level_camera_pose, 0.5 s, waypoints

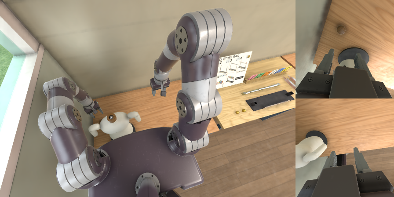R 64 600 385, -1 100 3, 96 0 28, 48. L -391 862 351, 10 99 -13, 83 -1 55, 58. Base. Camera 1043, 0 87 50, 100 0 0
R516650346499600503596500528048 L402715338510599487583499555058 B500500500

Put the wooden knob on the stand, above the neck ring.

L395750337500600500582500557058
